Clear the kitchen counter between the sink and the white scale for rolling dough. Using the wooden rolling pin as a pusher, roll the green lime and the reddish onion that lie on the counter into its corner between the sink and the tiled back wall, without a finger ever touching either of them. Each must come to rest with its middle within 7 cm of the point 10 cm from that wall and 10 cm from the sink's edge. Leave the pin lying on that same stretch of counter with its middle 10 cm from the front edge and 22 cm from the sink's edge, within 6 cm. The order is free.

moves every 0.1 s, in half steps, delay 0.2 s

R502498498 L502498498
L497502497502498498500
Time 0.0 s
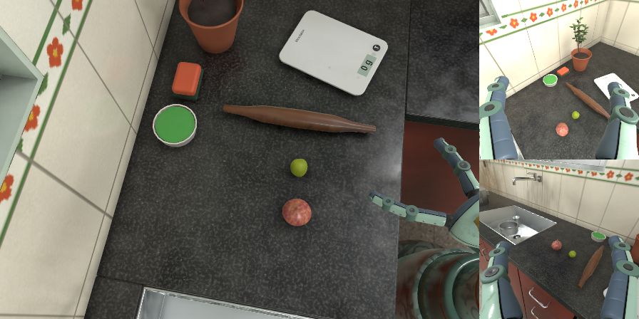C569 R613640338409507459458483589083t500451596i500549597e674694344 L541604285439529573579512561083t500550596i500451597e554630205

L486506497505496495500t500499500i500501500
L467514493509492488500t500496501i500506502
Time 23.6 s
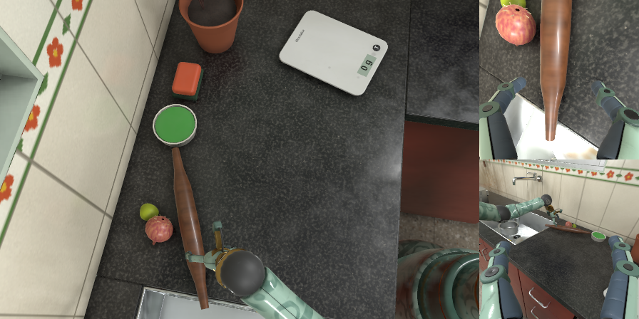C569 R613640338409507459458483589083t500450596i500549597e674694344 L478703280459585532591536521058t500534596i500466597e547681231

hold
hold
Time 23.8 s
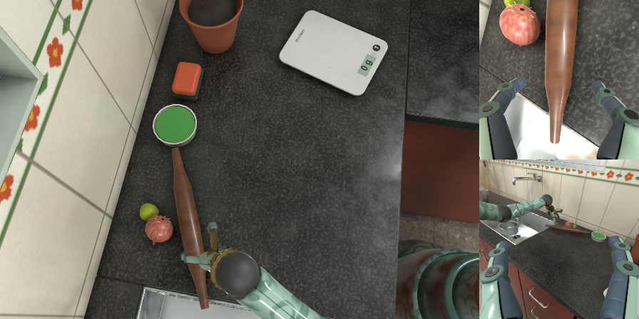C569 R613640338409507459458483589083t500450596i500549597e674694344 L476703280459585532591536521058t500534596i500466597e546680233

L500508502
L494518507
L487532513
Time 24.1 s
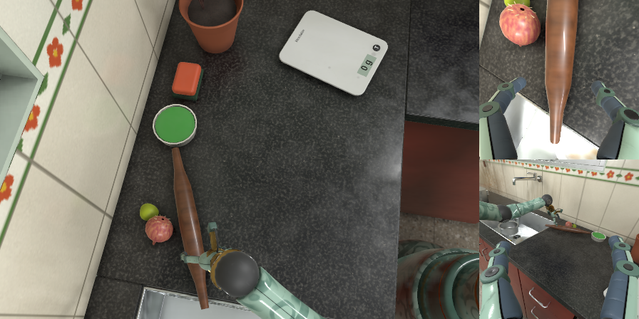C569 R613640338409507459458483589083t500450596i500549597e674694344 L476703280459585532591536521058t500534596i500466597e546680233

L482542516t500497500i500501500
L484542517t500498500i500502500
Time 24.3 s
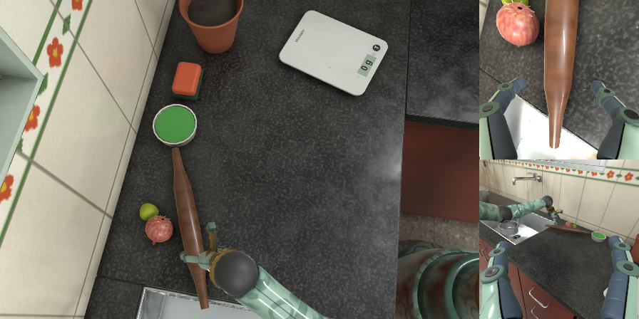C569 R613640338409507459458483589083t500450596i500549597e674694344 L475705281459585532591536521058t500534596i500466597e546680234

L487534513t500498500
L490522508t500494500i500509500
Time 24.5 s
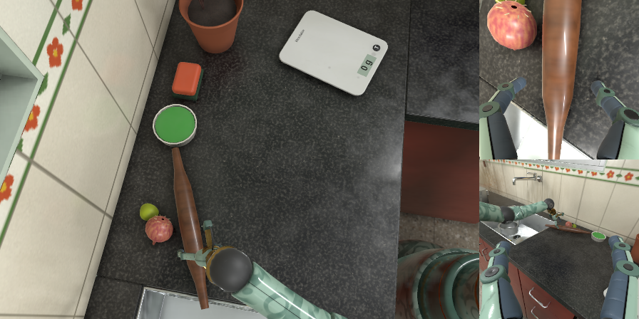C569 R613640338409507459458483589083t500450596i500549597e674694344 L473710283459585532591536521057t500534596i500466597e546681238

L495512505t500501500i500501500
L500504502t500494500i500511500
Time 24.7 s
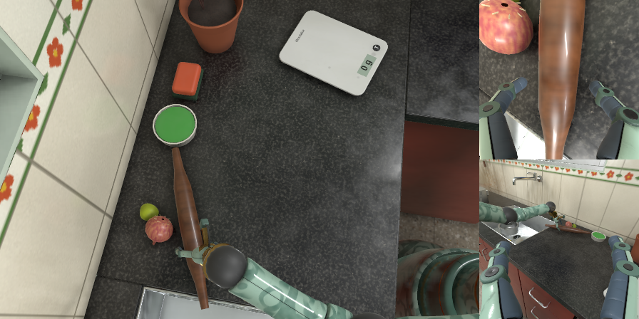C569 R613640338409507459458483589083t500450596i500549597e674694344 L471714285459585532591536521055t500532596i500467597e545681242

Lt500503500i500497500
L504498499t500502500
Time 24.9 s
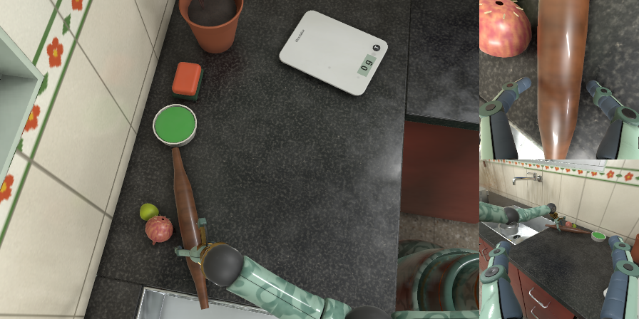C569 R613640338409507459458483589083t500450596i500549597e674694344 L470716285459585532591536521048t500530597i500471597e545681244

Lt500498500i500505500
Lt500489500i500511500
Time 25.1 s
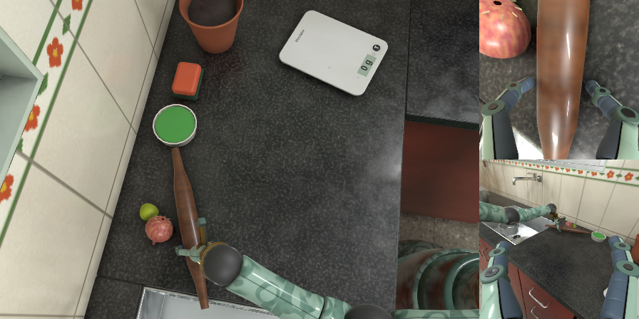C569 R613640338409507459458483589083t500450596i500549597e674694344 L470716285459585532591536521044t500529597i500474597e545680244

hold
Lt500493500i500505500
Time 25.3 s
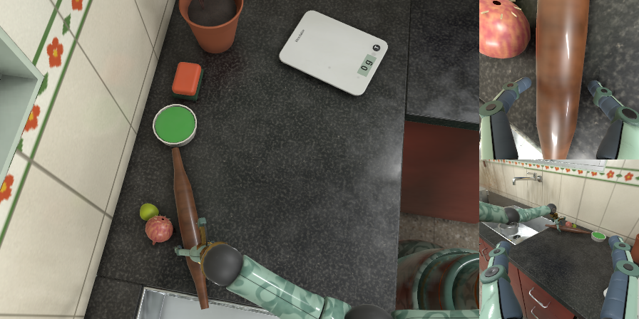C569 R613640338409507459458483589083t500450596i500549597e674694344 L470716285459585532591536521050t500531597i500471597e545681244

Lt500493498i500513497
Lt500477491i500534483
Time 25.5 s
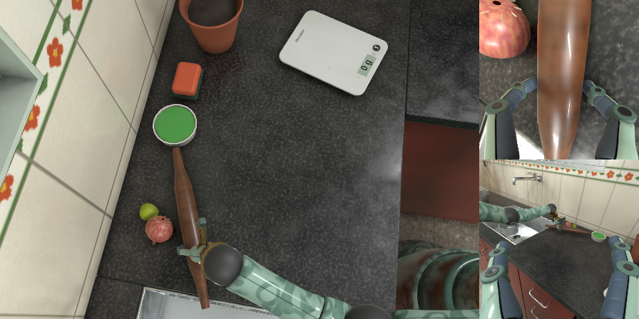C569 R613640338409507459458483589083t500450596i500549597e674694344 L470716285459585532591536521037t500524597i500477597e545681244

Lt500466480i500545463
Lt500463476i500545458
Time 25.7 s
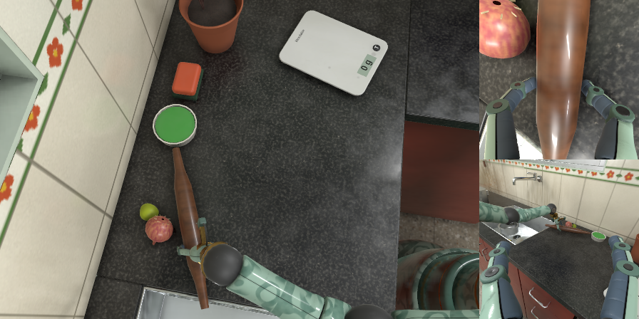C569 R613640338409507459458483589083t500450596i500549597e674694344 L470716285459585532591536521036t500524597i500477598e545681244

Li500545459
Lt500465478i500545460
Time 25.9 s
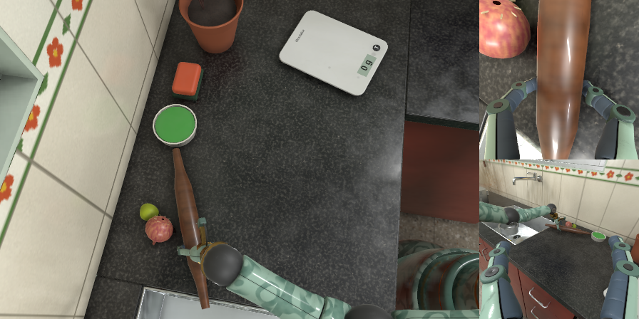C569 R613640338409507459458483589083t500450596i500549597e674694344 L470716285459585532591536521033t500522596i500479597e545681244

hold
Li500545461
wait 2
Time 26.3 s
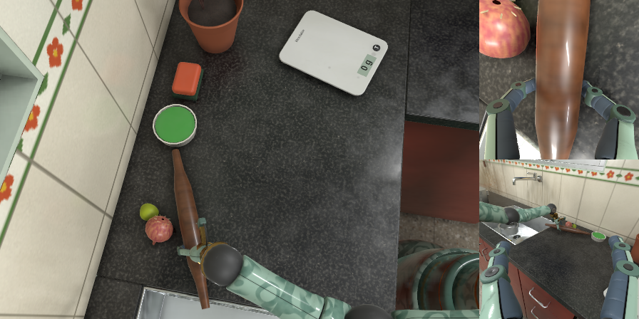C569 R613640338409507459458483589083t500450596i500549597e674694344 L470716285459585532591536521032t500522596i500479596e545681244

hold
hold
L504494499t500466480i500545462
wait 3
